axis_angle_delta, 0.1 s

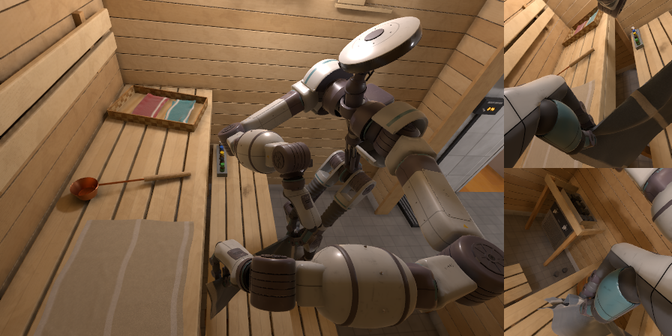R 521 318 556, 20 3 -98, -13 99 1, 0, tips 20 45 154, 30 62 154, 6 60 154. L 762 346 558, 19 -3 -98, -11 99 -5, 0, tips 20 -45 154, 30 -63 155, 6 -60 154. Base. Camera 888 594 1230, -39 -61 -69, -89 45 11

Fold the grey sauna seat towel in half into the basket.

right position: 1.3 -0.6 3.4; rotation: -0.20 -0.40 0.89 3.4; thumb: 0.2 1.4 -0.4; index: -0.1 -0.7 -0.3; middle: 0.0 -0.3 -0.1
left position: 1.2 0.5 3.4; rotation: -0.14 -0.28 0.95 3.2; thumb: 0.2 -1.4 -0.4; index: -0.1 0.8 -0.3; middle: 0.1 0.3 -0.2
base: 0.0 0.0 0.0
